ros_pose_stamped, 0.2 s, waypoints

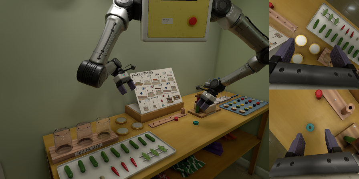R 178 -290 123, -1 54 -84, 100 2 0, 53. L 93 214 279, -35 -50 -79, -83 55 2, 94. Base. Camera -874 232 594, 95 -5 -31, -5 -100 0
right_pose: {position: {x: 0.1779, y: -0.2897, z: 0.1232}, orientation: {x: -0.673, y: -0.684, z: -0.197, w: 0.200}}
right_gripper: {position: 0.0530}
left_pose: {position: {x: 0.0926, y: 0.2137, z: 0.2794}, orientation: {x: 0.451, y: -0.831, z: 0.146, w: 0.291}}
left_gripper: {position: 0.0940}
base: {forward: 0.0000, left: 0.0000, turn_left: 0.000}

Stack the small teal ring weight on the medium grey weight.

right_pose: {position: {x: 0.1637, y: -0.2776, z: 0.0804}, orientation: {x: -0.671, y: -0.682, z: -0.205, w: 0.207}}
left_pose: {position: {x: 0.0929, y: 0.2138, z: 0.2790}, orientation: {x: 0.445, y: -0.834, z: 0.149, w: 0.291}}
base: {forward: 0.0001, left: -0.0001, turn_left: 0.000}
